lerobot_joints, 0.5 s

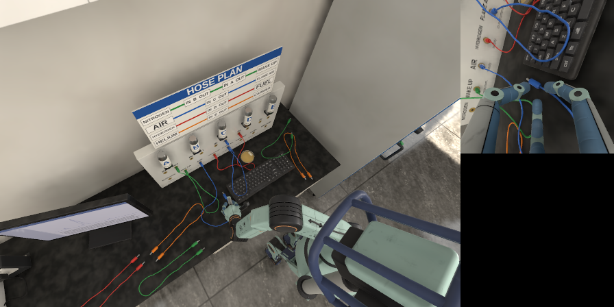R joints -52 43 116 83 -52 158, 417 287 48, 72 -24 -65, -62 20 -76, 28, tips 0 -22 147, 19 11 147, -19 11 147. Torso joints 268. Base. Camera 164 454 1216, 39 -26 -89, -53 -85 1
{"j1.pos": -51.6, "j2.pos": 43.3, "j3.pos": 115.8, "j4.pos": 82.6, "j5.pos": -52.1, "j6.pos": 157.8, "grip.pos": 20, "thumb_x.pos": 0.0, "thumb_y.pos": -22.1, "thumb_z.pos": 146.9, "index_x.pos": 19.0, "index_y.pos": 10.8, "index_z.pos": 146.7, "middle_x.pos": -18.9, "middle_y.pos": 10.8, "middle_z.pos": 146.7, "t1.pos": 268.0, "forward.pos": 0.0, "left.pos": 0.0, "turn_left.pos": 0.0}

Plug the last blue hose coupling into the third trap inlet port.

{"j1.pos": -48.0, "j2.pos": 46.5, "j3.pos": 110.1, "j4.pos": 81.1, "j5.pos": -50.4, "j6.pos": 154.9, "grip.pos": 19, "thumb_x.pos": 0.0, "thumb_y.pos": -21.3, "thumb_z.pos": 147.0, "index_x.pos": 19.5, "index_y.pos": 10.5, "index_z.pos": 147.0, "middle_x.pos": -18.4, "middle_y.pos": 10.5, "middle_z.pos": 146.7, "t1.pos": 268.0, "forward.pos": -0.1, "left.pos": 0.0, "turn_left.pos": 0.0}
